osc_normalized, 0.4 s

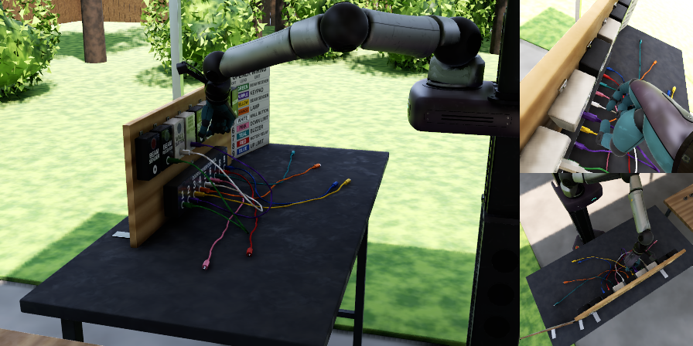R 677 71 200, 30 12 -95, -4 -99 -14, 8, tips 17 31 105, 18 63 107, 7 44 67, -10 41 59, -22 41 53. Base. Camera 82 1642 645, 26 -92 -31, -96 -27 0

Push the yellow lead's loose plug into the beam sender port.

[-0.301, -0.295, 0.006, -0.045, 0.261, 0.331, 0.84, 0.000, 0.000, 0.000, 0.000, 0.000, 0.000, -0.001, -0.005, 0.032, 0.001, -0.007, 0.036, 0.003, -0.011, 0.025, -0.002, -0.001, 0.000]
